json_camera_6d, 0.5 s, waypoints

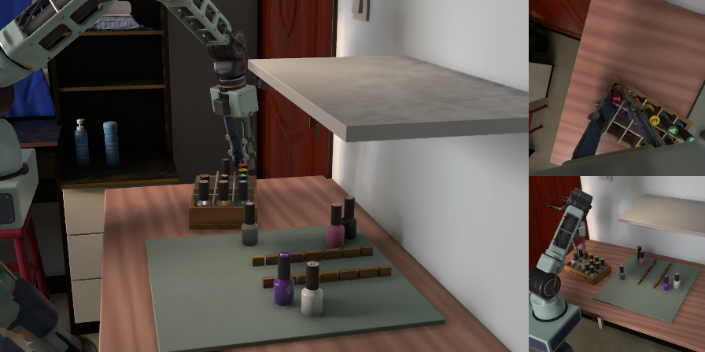R -51 -39 1579, 12 90 41, 72 21 -66, 27. Base. Camera 536, 0 -95 -30
{"arm": {"position": [-0.051, -0.039, 1.579], "rotation": [0.684, -0.376, 0.625, 0.719, 0.207, -0.663], "gripper": 0.027}, "base": [0.000, 0.000, 0.000]}

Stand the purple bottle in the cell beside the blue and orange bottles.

{"arm": {"position": [-0.051, -0.067, 1.565], "rotation": [0.684, -0.377, 0.625, 0.720, 0.208, -0.662], "gripper": 0.035}, "base": [0.000, 0.000, 0.000]}
